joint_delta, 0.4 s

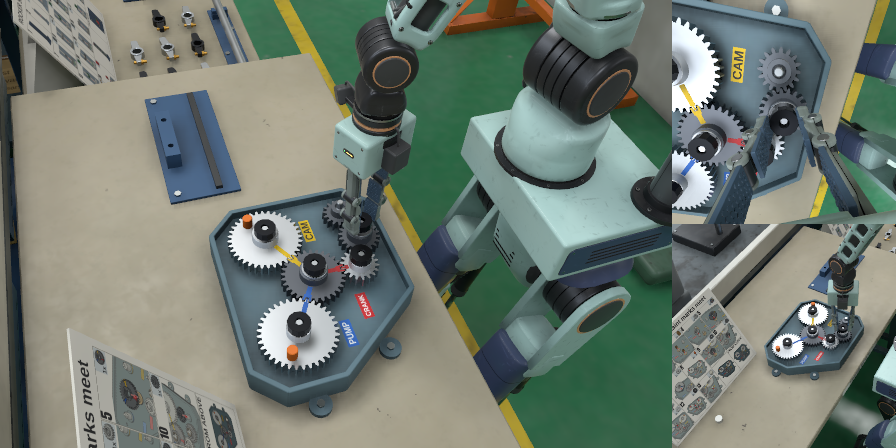R joints -12 9 -19 146 6 26 -127, 298 -32 101, 0 -1 -100, -91 -42 0, 31. Torso joints 405. Base. Camera 605 551 828, -27 -60 -75, -94 34 7

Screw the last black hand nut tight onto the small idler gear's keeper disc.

R500500500500500500500515
